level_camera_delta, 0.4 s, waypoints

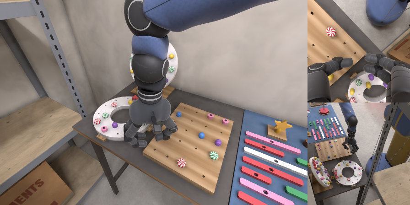R -13 393 295, -2 100 2, -99 -1 -17, 27, tips 0 -26 158, 15 24 160, -15 24 160. Base. Camera 1263, 0 62 78, 100 1 0

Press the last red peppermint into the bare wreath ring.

R598506445499500499499t500500500i500500499m500500500 B500500500
